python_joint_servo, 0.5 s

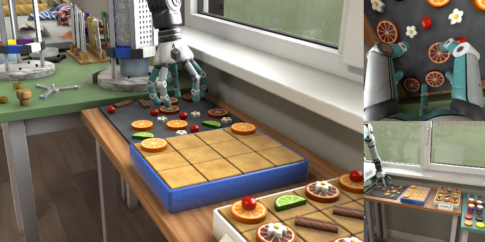R joints -16 75 69 -22 38 -75, 679 115 36, 7 -21 -97, -30 93 -23, 108, tips 0 -62 147, 58 -19 147, 36 50 147, -37 51 147, -59 -19 147. Torso joints 802. Base. Camera 212 -940 400, 38 85 -35, 91 -41 -1
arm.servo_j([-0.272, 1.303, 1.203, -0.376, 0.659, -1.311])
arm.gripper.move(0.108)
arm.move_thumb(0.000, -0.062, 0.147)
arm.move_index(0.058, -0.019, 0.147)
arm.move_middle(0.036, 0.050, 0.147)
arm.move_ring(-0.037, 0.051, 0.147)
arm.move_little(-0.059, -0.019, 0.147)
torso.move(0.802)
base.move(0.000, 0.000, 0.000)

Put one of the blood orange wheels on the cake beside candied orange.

arm.servo_j([-0.278, 1.314, 1.193, -0.376, 0.658, -1.305])
arm.gripper.move(0.095)
arm.move_thumb(0.000, -0.057, 0.147)
arm.move_index(0.054, -0.017, 0.147)
arm.move_middle(0.033, 0.045, 0.147)
arm.move_ring(-0.033, 0.045, 0.147)
arm.move_little(-0.054, -0.018, 0.147)
